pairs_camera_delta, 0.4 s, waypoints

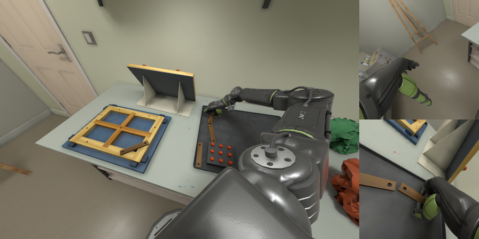R 209 -13 790, 1 71 70, -92 -27 28, 11, tips 17 28 106, 18 64 107, 6 43 73, -10 40 65, -22 39 59. L -524 190 -11, 0 70 71, 96 20 -20, 96, tips 15 12 123, 21 -106 124, 4 -106 125, -13 -107 122, -28 -104 102. Base. Head -38 45. Camera 548, 0 -71 -71

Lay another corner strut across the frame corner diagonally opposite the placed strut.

R: position x=+1 y=+1 z=+1 rotation rx=-0.1 ry=+0.1 rz=-0.2 grip=-11 thumb thumb_x=+1 thumb_y=+5 thumb_z=-1 index index_x=+1 index_y=-5 index_z=-1 middle middle_x=+0 middle_y=+0 middle_z=-4 ring ring_x=+0 ring_y=+0 ring_z=-4 little little_x=+1 little_y=+1 little_z=-4 | L: position x=+0 y=+0 z=+0 | base forward=+0 left=+0 turn_left=+0.0
